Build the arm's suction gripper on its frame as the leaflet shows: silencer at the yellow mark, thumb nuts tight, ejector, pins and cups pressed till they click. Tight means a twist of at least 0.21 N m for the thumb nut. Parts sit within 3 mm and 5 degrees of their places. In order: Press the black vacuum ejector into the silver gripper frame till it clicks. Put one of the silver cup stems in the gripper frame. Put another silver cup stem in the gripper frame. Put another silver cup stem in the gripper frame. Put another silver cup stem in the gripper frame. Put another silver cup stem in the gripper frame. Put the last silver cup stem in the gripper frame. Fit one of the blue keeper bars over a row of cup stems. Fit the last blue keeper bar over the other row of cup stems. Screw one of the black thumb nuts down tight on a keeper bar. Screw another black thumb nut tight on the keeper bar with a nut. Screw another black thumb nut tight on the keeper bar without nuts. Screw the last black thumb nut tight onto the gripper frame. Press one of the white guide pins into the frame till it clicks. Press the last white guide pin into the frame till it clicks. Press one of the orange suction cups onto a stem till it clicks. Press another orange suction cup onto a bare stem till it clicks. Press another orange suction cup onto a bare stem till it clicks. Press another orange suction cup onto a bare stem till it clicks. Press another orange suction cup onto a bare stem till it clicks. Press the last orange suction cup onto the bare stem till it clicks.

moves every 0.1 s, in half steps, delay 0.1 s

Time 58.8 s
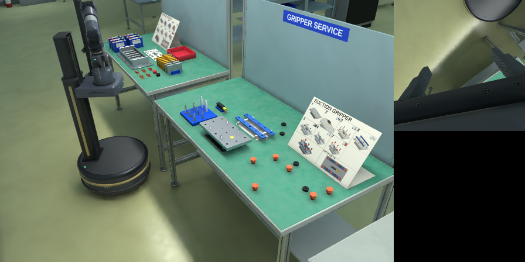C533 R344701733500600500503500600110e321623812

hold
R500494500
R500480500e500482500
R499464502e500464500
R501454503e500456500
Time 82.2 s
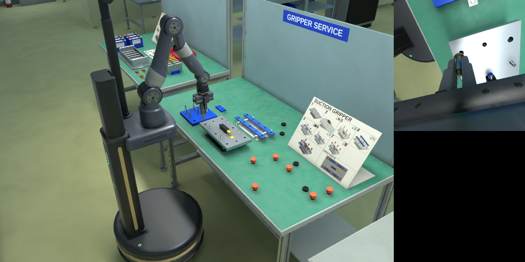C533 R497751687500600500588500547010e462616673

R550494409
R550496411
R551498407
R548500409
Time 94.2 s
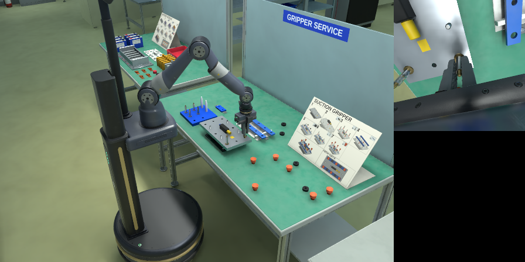C533 R551762648499600500588501547010e495639654

R498510499
hold
hold
R498502499500500500517
hold
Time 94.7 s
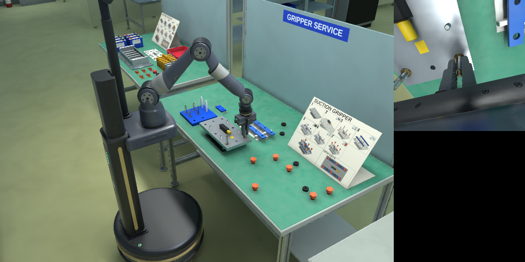C533 R551764648500600500588501547010e496641654

hold
hold
hold
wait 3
R494468504
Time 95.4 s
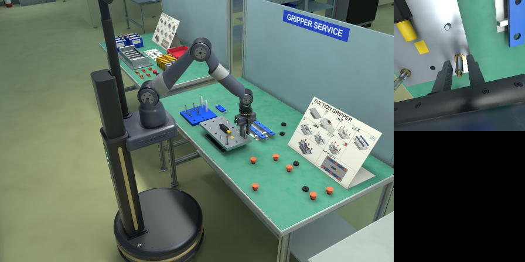C533 R551764648499600500588501547027e496641654

R490436509
R477418524
R462418538
R448432552
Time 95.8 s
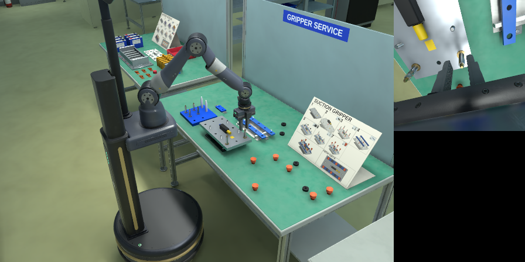C533 R550755649500600500588501547027e490634656

R438446563
R434464568
R430474573
R430486573
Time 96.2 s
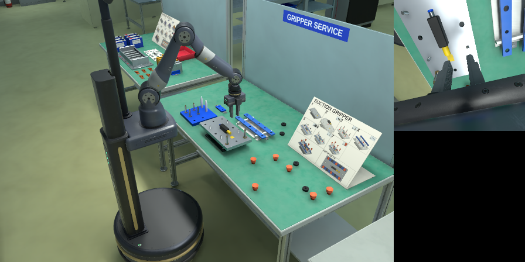C533 R536741664500600499588500547027e476623662

R428492575502500501500
R428498573
R425502576
R428506575
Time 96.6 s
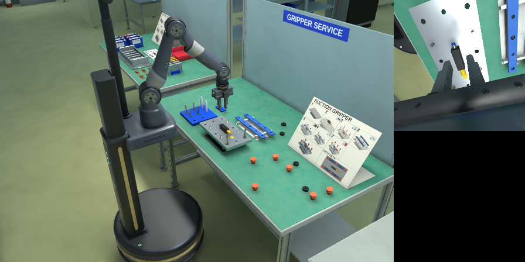C533 R523739678500600500588500547027e465617669

R430508573
R430512575
R430516575
R430520573
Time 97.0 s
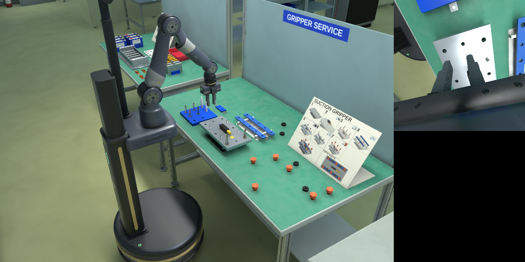C533 R505741697500600499588500547027e458615675

R431524571
R434528570
R435536571
R439546566
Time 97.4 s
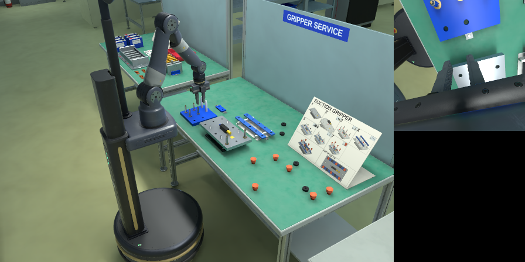C533 R492745711500600499588500547027e455616684

R441556562
R448568554
R460578543
R475578529
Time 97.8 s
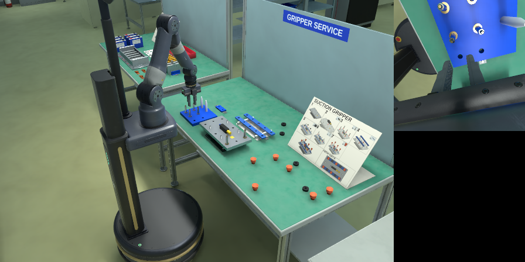C533 R479756726500600499588500547027e456622699

R488568515
R494550504
R498530499
R501514498
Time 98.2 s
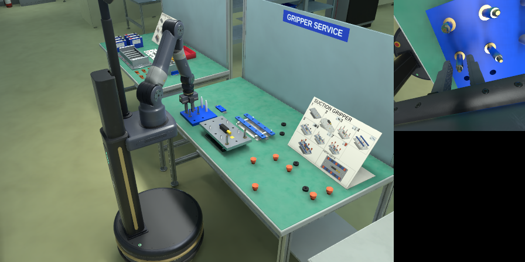C533 R474773731500600500588500547027e460633712

hold
hold
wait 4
R501498496
hold
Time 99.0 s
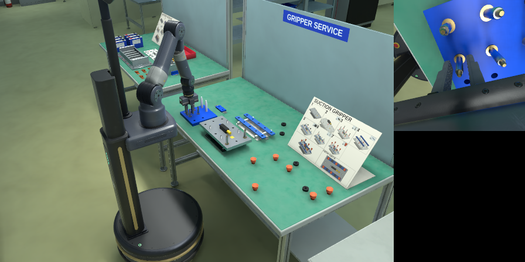C533 R474775731500600500588500547027e461634713

hold
hold
R498500499500500500472
hold
hold
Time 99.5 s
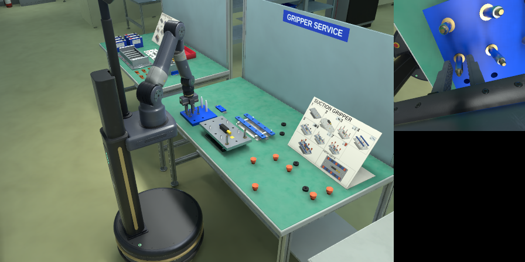C533 R474775731500600500588500547023e461634713

R501498498
hold
hold
hold
hold
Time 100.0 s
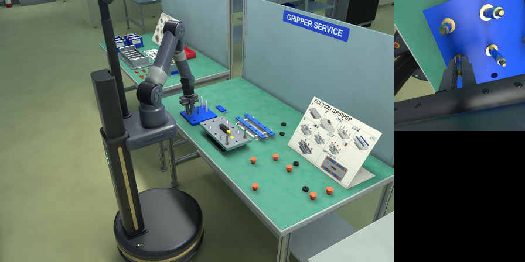C533 R474775731500600500588500547010e461634713

R501476498
R502448494
R510428476
R521420457
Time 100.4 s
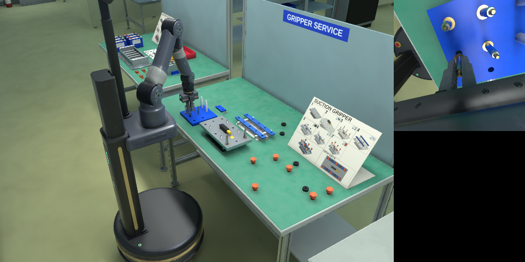C533 R474767731500600500588500547010e459630709

R533430435
R541446419
R548460409
R551472406
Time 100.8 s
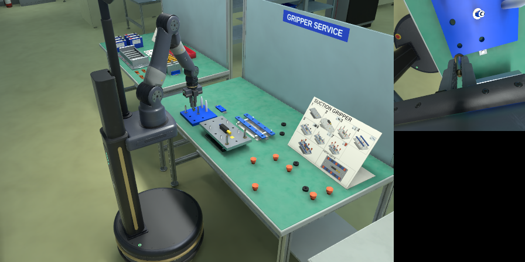C533 R481754718499600501588500547010e456619692

R550482403
R552488404
R553492402
R553494402
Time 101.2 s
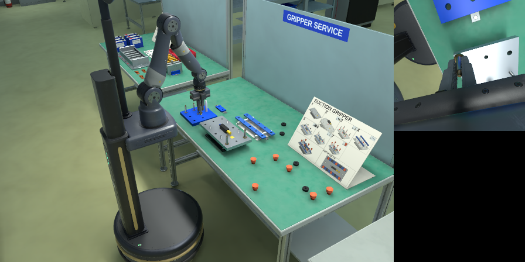C533 R493749695499600501588500547010e458616678

R553498400
R553504400
R553512402
R548522409
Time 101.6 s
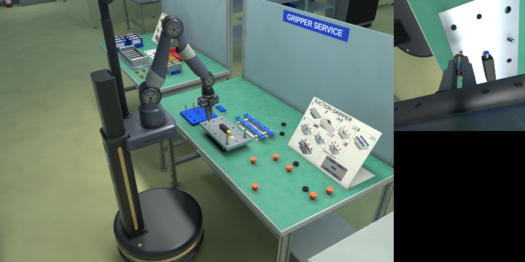C533 R505749673499600501588500547010e463616668

R537532430
R524538455
R511530480
R504518495
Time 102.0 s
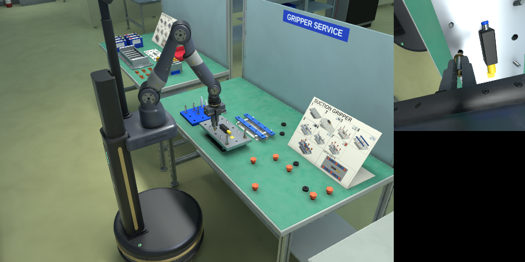C533 R511755661499600500588500547010e473621661

R502508501
R500504500
hold
hold
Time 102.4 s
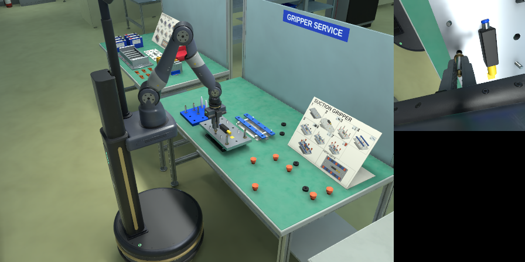C533 R512758660500600500588500547010e476623660

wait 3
R497498501
hold
hold
R500500500
hold
R500502500
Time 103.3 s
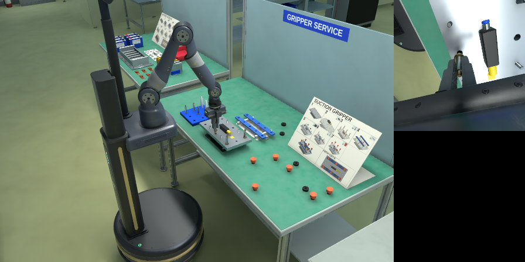C533 R512758660500600500588500547010e476623661

R499508502
R499514502
R500516500
R500516500
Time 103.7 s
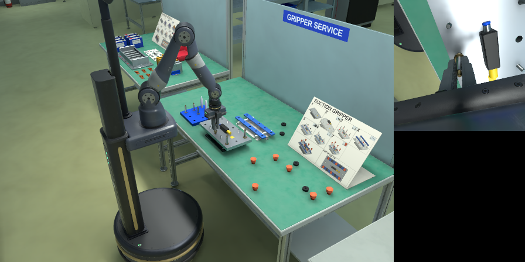C533 R512760661500600500588500547010e477624661

R500520500
R500516500
hold
R498500499
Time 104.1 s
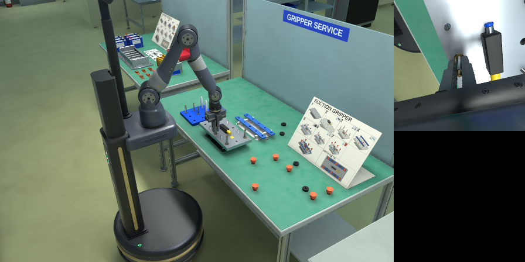C533 R512764661499600500588501547010e481626661

hold
hold
R498500499500502500517
hold
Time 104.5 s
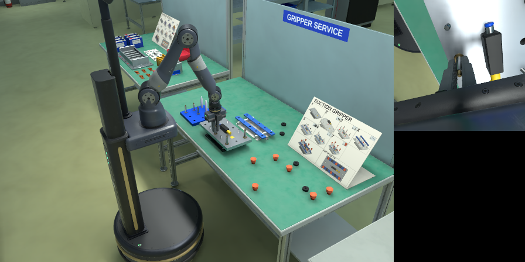C533 R512764661500600500588500547010e481626661

R500500500500500500500
hold
hold
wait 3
R497470501
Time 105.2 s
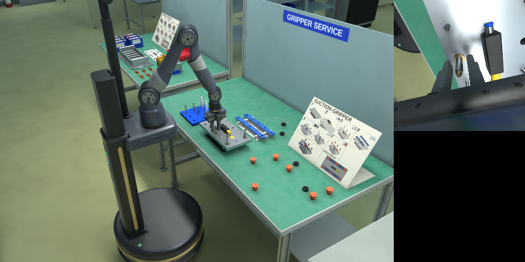C533 R512764661500600500588500547027e481626661

R495438509
R489420526
R485422544
R480438565
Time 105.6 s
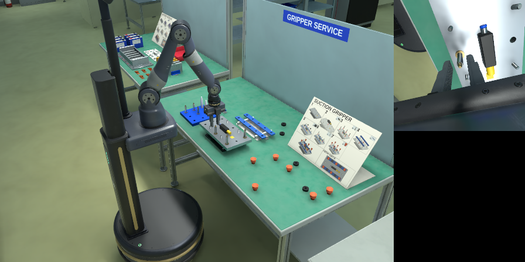C533 R511755662500600500589500547027e471619662

R472458581
R469482589
R468498595
R469512595
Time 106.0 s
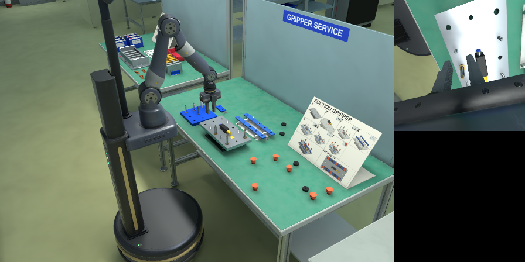C533 R505743680500600499588500547027e459614669

R469520595
R470526593
R469530591
R471534590
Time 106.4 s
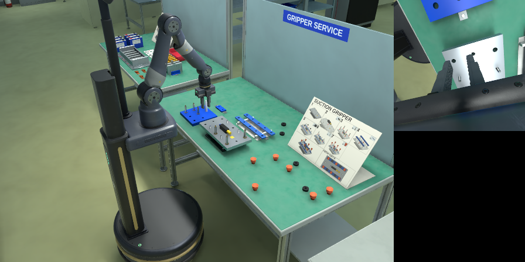C533 R499747701500600499589500547027e459616679

R471538590
R471542590
R473546586
R475556580
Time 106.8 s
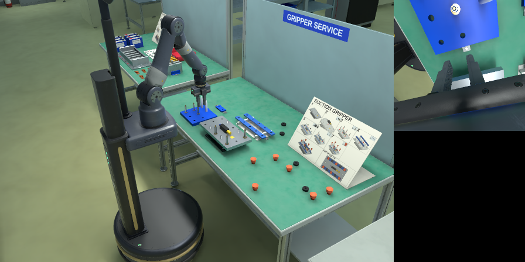C533 R492755721500600499588500547027e462622693

R476562570
R482564553
R489558532
R498544512
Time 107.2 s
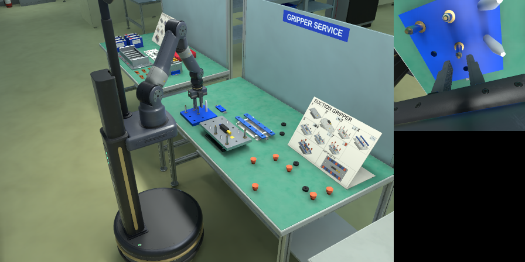C533 R487768737500600499588501547027e464632709

R499530502
R499514497
hold
hold
